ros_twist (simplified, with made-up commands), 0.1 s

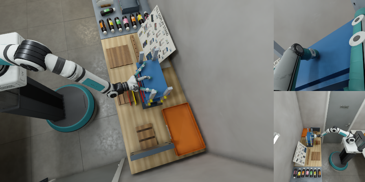R 869 -226 254, 100 7 0, 0 0 -100, 14, tips 0 -15 143, 100 -32 140, 8 12 144, -9 13 144, -100 -32 140. Base. Camera 677 -518 1026, 11 29 -95, 96 -26 3

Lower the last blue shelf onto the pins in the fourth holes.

twist: {linear: {x: -0.074, y: 0.015, z: 0.002}, angular: {x: 0.01, y: 0.01, z: 0.71}}
gripper: {position: 0.014}
thumb: {thumb_x: 0.000, thumb_y: 0.000, thumb_z: 0.000}
index: {index_x: 0.000, index_y: 0.000, index_z: 0.000}
middle: {middle_x: 0.000, middle_y: 0.000, middle_z: 0.000}
ring: {ring_x: 0.000, ring_y: 0.000, ring_z: 0.000}
little: {little_x: 0.000, little_y: 0.000, little_z: 0.000}
cmd_vel: {linear: {x: 0.000, y: 0.000}, angular: {z: 0.00}}
